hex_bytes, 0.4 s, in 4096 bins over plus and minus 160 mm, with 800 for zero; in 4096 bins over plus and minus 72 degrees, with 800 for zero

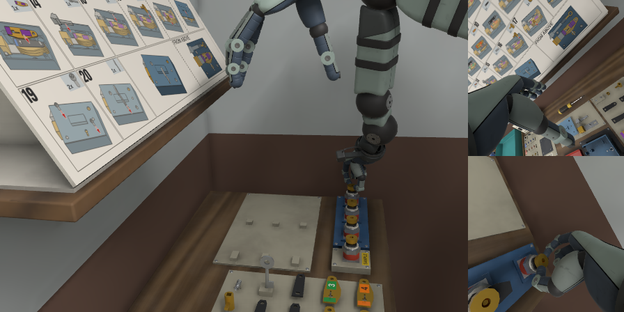R 260 467 998, 0 100 -1, -14 1 99, 8, tips 13 24 90, 17 53 92, 5 36 54, -9 35 49. L 49 87 478, 0 100 0, 100 0 -9, 81, tips 13 10 103, 18 -89 104, 3 -89 105, -11 -90 102. Base. Camera 1320, -2 34 94, 100 6 0

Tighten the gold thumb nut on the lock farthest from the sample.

8057F47F97F7802CDBFFF8027B88257ED8418268008077F38008067F0800800800800800800000800800800800800800800800800800800800800800800
